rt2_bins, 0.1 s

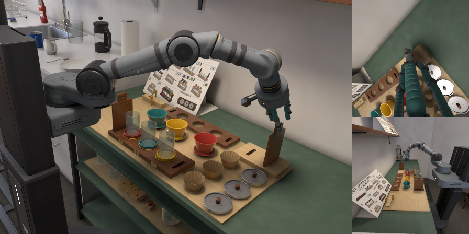R 602 -524 998, 58 0 -81, 0 -100 0, 48. Base. Camera -358 -974 1500, 62 63 -46, 73 -68 5

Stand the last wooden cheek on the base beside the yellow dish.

0 128 129 126 128 128 128 160 128 128 128
